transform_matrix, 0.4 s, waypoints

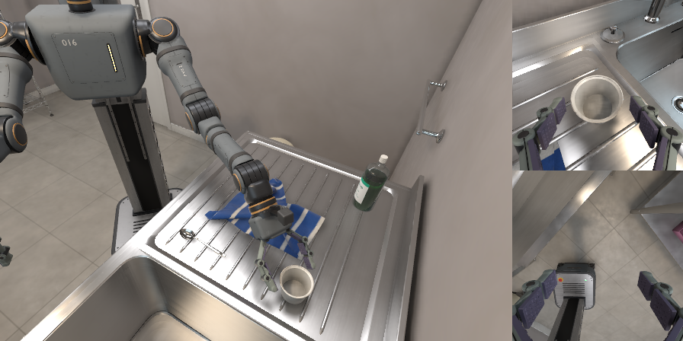R 642 -216 61, 0 0 -100, 0 -100 0, 106. L 813 405 49, 77 21 -60, 26 -97 0, 88. Camera 1059 226 601, -71 24 -67, 28 96 5
right matrix: 1.000 0.000 -0.001 0.642 0.000 -1.000 -0.001 -0.216 -0.001 0.001 -1.000 0.061; gripper: 0.106
left matrix: 0.581 0.262 0.770 0.813 0.157 -0.965 0.209 0.405 0.798 0.000 -0.602 0.049; gripper: 0.088

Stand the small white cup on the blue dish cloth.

right matrix: 1.000 0.000 -0.001 0.642 0.000 -1.000 0.000 -0.216 -0.001 0.000 -1.000 0.061
left matrix: 0.580 0.262 0.771 0.827 0.157 -0.965 0.209 0.409 0.799 0.000 -0.601 0.039
